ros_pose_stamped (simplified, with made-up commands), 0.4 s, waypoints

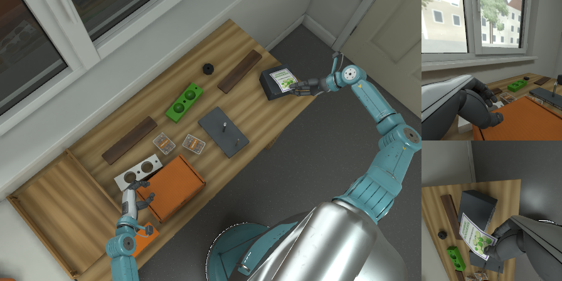R 439 -521 159, 71 69 -14, -10 -10 -99, 0, tips 16 42 124, 21 53 125, 4 52 125. L 520 132 134, 0 -71 -70, -95 21 -21, 24, tips 15 -27 125, 21 -66 126, 4 -66 126. Base. Camera 257 155 1319, 20 -25 -95, -69 -72 4
right_pose: {position: {x: 0.4392, y: -0.5208, z: 0.1591}, orientation: {x: -0.697, y: 0.295, z: -0.254, w: 0.603}}
right_gripper: {position: 0.0000}
right_thumb: {thumb_x: 0.0157, thumb_y: 0.0423, thumb_z: 0.1241}
right_index: {index_x: 0.0211, index_y: 0.0530, index_z: 0.1252}
right_middle: {middle_x: 0.0043, middle_y: 0.0516, middle_z: 0.1251}
left_pose: {position: {x: 0.5199, y: 0.1317, z: 0.1344}, orientation: {x: 0.546, y: -0.744, z: 0.311, w: 0.229}}
left_gripper: {position: 0.0241}
left_thumb: {thumb_x: 0.0150, thumb_y: -0.0273, thumb_z: 0.1246}
left_index: {index_x: 0.0214, index_y: -0.0663, index_z: 0.1256}
left_middle: {middle_x: 0.0045, middle_y: -0.0665, middle_z: 0.1259}
base: {forward: 0.0000, left: 0.0000, turn_left: 0.000}

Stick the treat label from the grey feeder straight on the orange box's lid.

right_pose: {position: {x: 0.4306, y: -0.4272, z: 0.1765}, orientation: {x: -0.699, y: 0.291, z: -0.239, w: 0.608}}
right_thumb: {thumb_x: 0.0167, thumb_y: 0.0598, thumb_z: 0.1171}
right_index: {index_x: 0.0200, index_y: 0.0404, index_z: 0.1200}
right_middle: {middle_x: 0.0042, middle_y: 0.0462, middle_z: 0.1225}
left_pose: {position: {x: 0.5195, y: 0.1318, z: 0.1340}, orientation: {x: 0.546, y: -0.744, z: 0.311, w: 0.229}}
left_gripper: {position: 0.0242}
left_thumb: {thumb_x: 0.0152, thumb_y: -0.0273, thumb_z: 0.1246}
left_index: {index_x: 0.0214, index_y: -0.0665, index_z: 0.1257}
left_middle: {middle_x: 0.0045, middle_y: -0.0666, middle_z: 0.1259}
base: {forward: 0.0000, left: -0.0001, turn_left: 0.000}
